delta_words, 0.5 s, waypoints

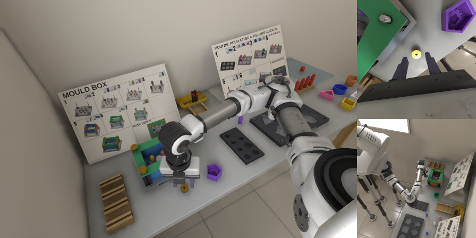R -45 552 293, 0 100 0, 99 0 -11, 45. Base. Camera 597, -7 67 74, 99 11 0

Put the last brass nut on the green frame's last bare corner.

R down 27 away 1 ccw 4 B500500500
